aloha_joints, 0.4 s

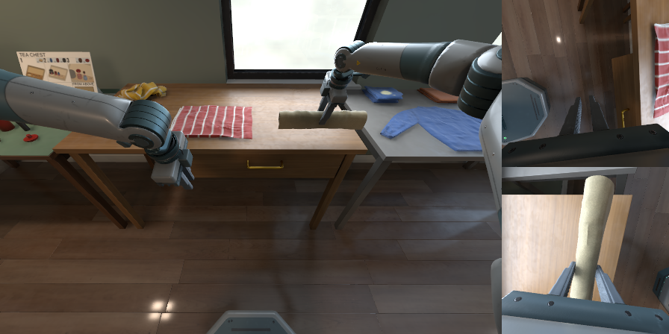R joints 106 29 -117 62 -78 64 -59, 844 -295 916, 31 -1 -95, -95 0 -31, 47. L joints 113 43 -114 135 79 -73 2, 509 191 889, 28 0 -96, 96 0 28, 20. Torso joints 602. Base. Head 0 45. Camera 139 1 1329, 70 0 -71, 0 -100 0
[1.968, 0.756, -1.984, 2.354, 1.381, -1.277, 0.036, 0.15, 1.853, 0.509, -2.047, 1.085, -1.361, 1.121, -1.035, 0.37, 0.602, 0.000, 0.000, 0.000, 0.001, 0.787]

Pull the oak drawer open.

[1.967, 0.757, -1.984, 2.354, 1.380, -1.277, 0.035, 0.15, 1.855, 0.510, -2.046, 1.086, -1.361, 1.121, -1.034, 0.29, 0.602, -0.014, -0.008, 0.000, 0.001, 0.784]
